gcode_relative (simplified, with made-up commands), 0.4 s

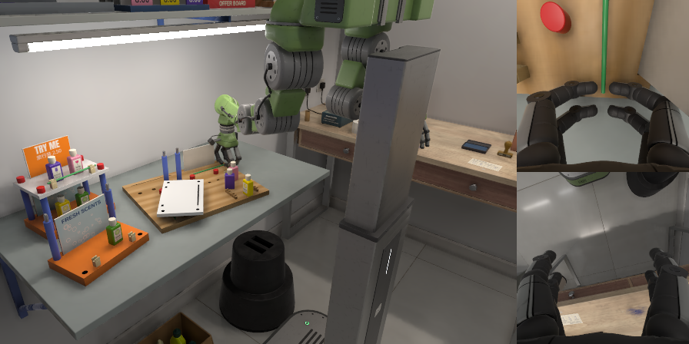R 10 -592 126, 0 0 -100, 97 -24 0, 126, tips 18 -74 147, 18 74 147, -18 74 147, -18 -74 147. L 560 -68 16, 1 0 -100, 98 -19 0, 13, tips 18 15 130, 18 -15 130, -18 -15 131, -18 15 131. Base. Camera -437 958 677, 57 -70 -44, -77 -64 2

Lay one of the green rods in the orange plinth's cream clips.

T2 G91 G1 X0.5 Y0.0 Z0.5 A0.0 B0.0 C0.0 S1.5
T2 M100 (thumb) 0.0 -6.3 0.0
T2 M100 (index) 0.0 7.5 -0.7
T2 M100 (middle) 0.0 7.9 0.1
T2 M100 (ring) 0.0 -8.3 -0.2
